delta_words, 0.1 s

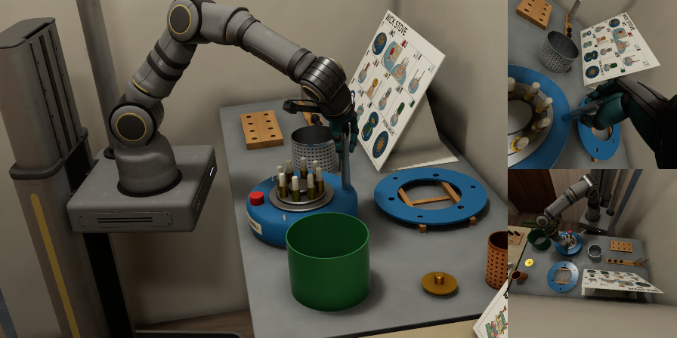R 123 585 1166, 0 100 -1, 50 1 87, 18, tips 13 23 104, 20 54 105, 5 54 105. Base. Camera 734, -5 46 89, 99 10 0

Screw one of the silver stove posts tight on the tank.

R left 1 tipaway 1 ccw 2 close 6t500503500i500499500m500495500 B500500500
